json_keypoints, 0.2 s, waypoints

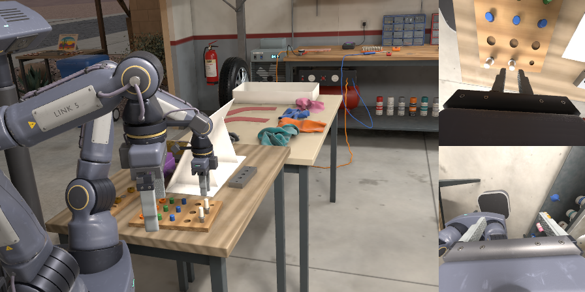R 320 -306 378, 0 0 -100, 0 -100 0, 110. L 382 357 102, 0 0 -100, 26 97 0, 24. Base. Camera 432 -1011 723, 0 94 -33, 100 -3 -6
{"right": {"points": [320.5, -306.4, 498.3, 320.5, -241.4, 378.3, 320.4, -371.4, 378.3]}, "left": {"points": [382.8, 356.7, 221.7, 388.2, 378.5, 101.7, 376.7, 335.6, 101.6]}, "base": [0.0, 0.0, 0.000]}

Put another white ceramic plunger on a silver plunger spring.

{"right": {"points": [320.6, -306.6, 498.3, 320.5, -241.4, 378.4, 320.4, -371.4, 378.2]}, "left": {"points": [382.9, 357.0, 199.6, 388.6, 378.8, 79.7, 377.3, 335.8, 79.6]}, "base": [0.6, 0.2, 0.001]}
